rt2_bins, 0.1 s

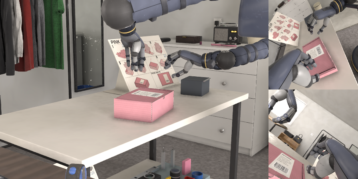R 484 -49 167, 71 22 -67, 64 20 74, 30, tips 15 24 124, 21 69 126, 4 69 125, -13 70 122, -27 72 109. L 482 156 203, -11 9 -99, -37 92 13, 20, tips 15 -29 124, 21 -64 126, 4 -64 126, -13 -65 122, -28 -66 110. Base. Camera -440 1198 413, 66 -73 -21, -74 -67 0

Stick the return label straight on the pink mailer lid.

0 130 118 133 128 128 128 165 128 125 127 128 130 128 128 130 128 128 130 128 128 130 128 129 113 118 128 128 126 202 128 128 128 128 128 128 128 128 128 128 128 128 128 128 128 128 128 128
